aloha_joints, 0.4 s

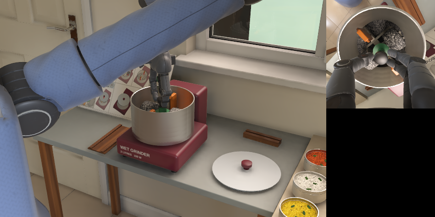R joints 25 117 -36 119 -72 17 118, 409 -726 211, -1 0 -100, 99 -17 -1, 35, tips 0 -30 176, 15 27 177, -15 28 177. Torso joints 599. Base. Camera -814 -158 867, 81 -38 -46, -43 -90 -2
[0.440, 2.040, -0.620, 2.081, -1.258, 0.298, 2.051, 0.23, 0.000, -0.030, 0.176, 0.015, 0.027, 0.177, -0.015, 0.028, 0.177, 0.599, 0.000, 0.000, 0.000]

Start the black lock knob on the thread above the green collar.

[0.379, 2.080, -0.610, 2.082, -1.192, 0.319, 1.270, 0.24, 0.000, -0.031, 0.176, 0.015, 0.029, 0.177, -0.015, 0.029, 0.177, 0.598, 0.000, 0.000, 0.000]
